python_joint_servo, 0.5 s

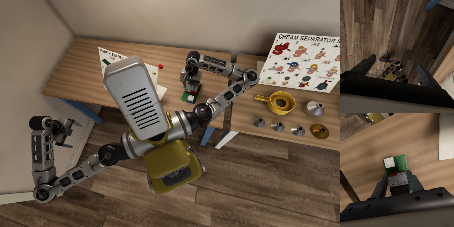R joints 89 78 -74 129 -71 100 -83, 296 -279 102, -12 12 -99, 70 71 0, 52. L joints 112 101 -83 123 -78 116 -99, 255 430 152, 0 0 -100, 83 -55 0, 110. Torso joints 250. Base. Camera -168 -44 907, 40 -6 -92, -37 -92 -10
right.servo_j([1.551, 1.370, -1.299, 2.244, -1.244, 1.750, -1.446])
right.gripper.move(0.052)
left.servo_j([1.947, 1.769, -1.449, 2.150, -1.355, 2.019, -1.732])
left.gripper.move(0.110)
torso.move(0.250)
base.move(0.000, 0.000, 0.000)

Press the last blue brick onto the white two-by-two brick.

right.servo_j([1.533, 1.122, -1.295, 1.764, -1.366, 1.831, -1.681])
right.gripper.move(0.056)
